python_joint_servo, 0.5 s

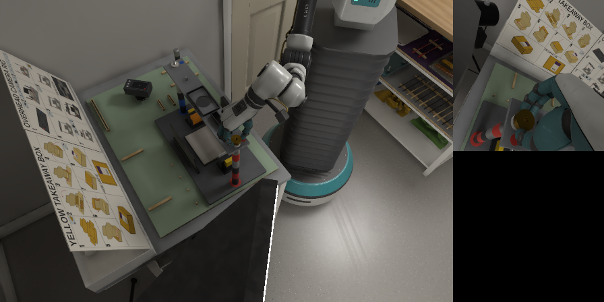R joints 46 1 79 -30 -100 45, 590 -318 1110, 1 1 -100, 55 -84 0, 24, tips 14 27 124, 24 66 125, 6 65 124, -10 41 57, -21 40 52. Torso joints 447. Base. Camera 1141 -214 1948, -51 -12 -85, -22 97 -1
arm.servo_j([0.806, 0.010, 1.378, -0.522, -1.750, 0.778])
arm.gripper.move(0.024)
arm.move_thumb(0.014, 0.027, 0.124)
arm.move_index(0.024, 0.066, 0.125)
arm.move_middle(0.006, 0.065, 0.124)
arm.move_ring(-0.010, 0.041, 0.057)
arm.move_little(-0.021, 0.040, 0.052)
torso.move(0.447)
base.move(0.000, 0.000, 0.000)

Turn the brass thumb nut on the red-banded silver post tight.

arm.servo_j([0.793, 0.027, 1.416, -0.461, -1.734, 0.677])
arm.gripper.move(0.029)
arm.move_thumb(0.014, 0.024, 0.124)
arm.move_index(0.023, 0.069, 0.125)
arm.move_middle(0.006, 0.068, 0.124)
arm.move_ring(-0.009, 0.040, 0.058)
arm.move_little(-0.022, 0.040, 0.053)
